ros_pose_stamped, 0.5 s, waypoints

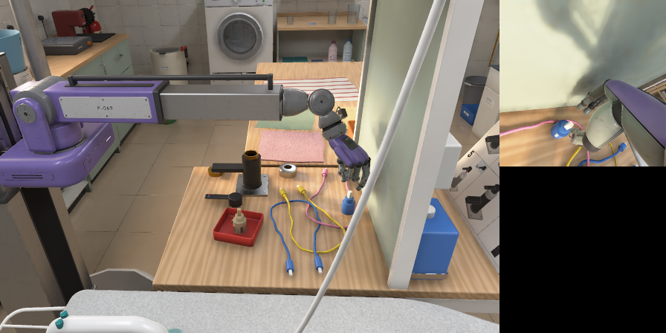R 916 -127 105, 0 0 -100, 74 -68 -1, 34, tips 15 23 122, 23 72 123, 6 72 123, -9 31 78, -18 32 70. Base. Camera 696 -1003 670, -6 86 -51, 100 5 -3
pose: {position: {x: 0.9163, y: -0.1272, z: 0.1050}, orientation: {x: -0.916, y: -0.402, z: 0.001, w: 0.002}}
gripper: {position: 0.0340}
thumb: {thumb_x: 0.0150, thumb_y: 0.0231, thumb_z: 0.1221}
index: {index_x: 0.0234, index_y: 0.0719, index_z: 0.1231}
middle: {middle_x: 0.0059, middle_y: 0.0723, middle_z: 0.1227}
ring: {ring_x: -0.0085, ring_y: 0.0313, ring_z: 0.0784}
little: {little_x: -0.0178, little_y: 0.0319, little_z: 0.0698}
base: {forward: 0.0000, left: 0.0000, turn_left: 0.000}

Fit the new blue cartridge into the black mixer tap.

pose: {position: {x: 0.9157, y: -0.1270, z: 0.0575}, orientation: {x: -0.916, y: -0.402, z: -0.001, w: -0.002}}
gripper: {position: 0.0292}
thumb: {thumb_x: 0.0150, thumb_y: 0.0266, thumb_z: 0.1221}
index: {index_x: 0.0234, index_y: 0.0674, index_z: 0.1231}
middle: {middle_x: 0.0059, middle_y: 0.0693, middle_z: 0.1227}
ring: {ring_x: -0.0086, ring_y: 0.0313, ring_z: 0.0774}
little: {little_x: -0.0176, little_y: 0.0322, little_z: 0.0704}
base: {forward: 0.0001, left: 0.0000, turn_left: 0.000}
